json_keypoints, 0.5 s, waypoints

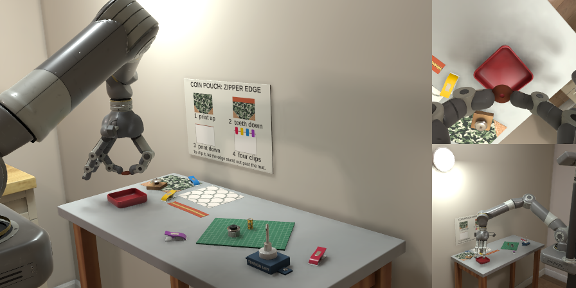R 563 347 85, -2 3 -100, -60 80 3, 19, tips 0 -24 158, 30 101 173, 0 18 160, -30 109 169. Base. Camera -153 -856 476, 64 73 -23, 74 -67 -6
{"arm": {"points": [565.9, 344.0, 205.0, 575.0, 331.5, 84.4, 551.5, 362.6, 85.7], "thumb": [0.0, -24.4, 157.6], "index": [30.3, 101.1, 173.1], "middle": [0.0, 18.0, 160.3], "ring": [-30.3, 109.4, 169.4]}, "base": [0.0, 0.0, 0.000]}

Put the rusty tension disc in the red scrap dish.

{"arm": {"points": [561.8, 346.6, 162.9, 566.5, 340.0, 42.5, 551.9, 359.5, 43.4], "thumb": [0.0, -21.4, 156.4], "index": [30.3, 100.9, 173.2], "middle": [0.0, 13.3, 158.3], "ring": [-30.3, 111.1, 167.4]}, "base": [-0.1, 0.0, 0.000]}
